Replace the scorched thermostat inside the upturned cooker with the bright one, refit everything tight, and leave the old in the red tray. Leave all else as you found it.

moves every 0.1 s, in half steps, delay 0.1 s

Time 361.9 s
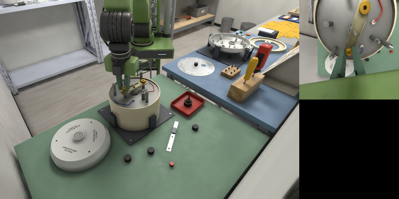C541 R476611387500600500596500470018e482469473

R500506500
hold
hold
R500504500500534500500
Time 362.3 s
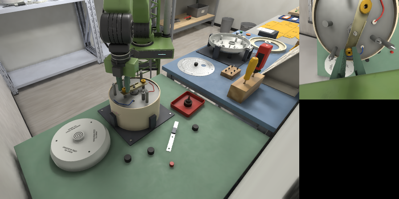C541 R476612387500600500596500470018e482470472

R500504500500568500500
R500504500500582500500
R500504500500582498500
R500504500500582498500
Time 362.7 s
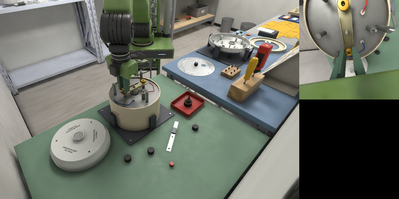C541 R476612387500600500571500429018e482470472

R500502500500582500500
R500502500500582500500
R500502500500584500500
R500502500500582500500
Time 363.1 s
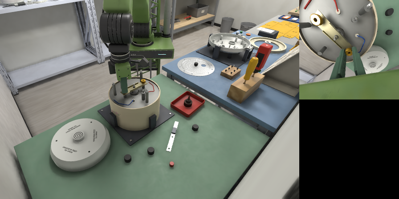C541 R476612387500600500517500401018e482470472

R500502500500582500500
R500502498500582500500
R500502498500580500500
R500502498500580500500
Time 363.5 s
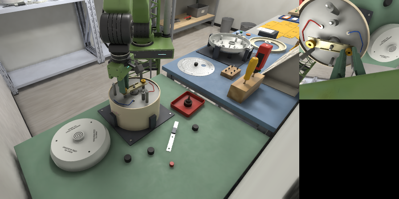C541 R476612387500600500456500410018e482470472

R500502498500582500500
R500502498500582500500
R500502498500582500500
R500502498500582500500
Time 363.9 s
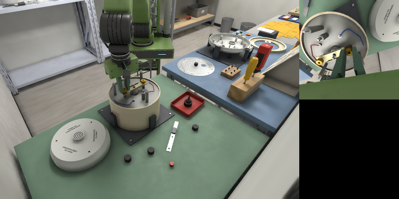C541 R476612387500600500412500452018e482470472

R500502498500580500500
R500502498500580500500
R500502498500582500500
R500502498498582500500
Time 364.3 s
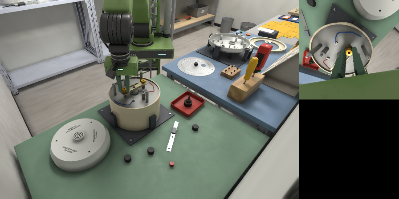C541 R476612387500600500401500512018e482470472

R500502498498580500500
R498502500500580500500
R498502500500582500500
R500502500500582500500
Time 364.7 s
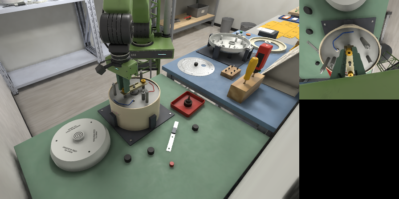C541 R476612387500600500426500567018e482470472

R500502500500582500500
R500502500500582500500
R498502500500580500500
R498502500500580500500
